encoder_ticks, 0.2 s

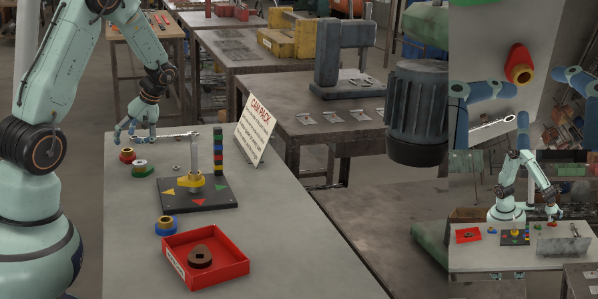R joints -45 16 116 23 49 -122, 187 351 65, -38 21 -90, -79 44 43, 59, tips 0 -17 132, 41 24 146, -42 24 146. Torso joints 162. Base. Camera 186 -1155 640, 17 91 -38, 98 -19 0
1536,2231,3371,2304,2608,657,59,0,-17,132,41,24,146,-42,24,146,162,0,0,2048

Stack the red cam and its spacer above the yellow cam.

1536,2235,3372,2305,2604,656,60,0,-17,132,41,24,146,-42,24,146,162,0,0,2048
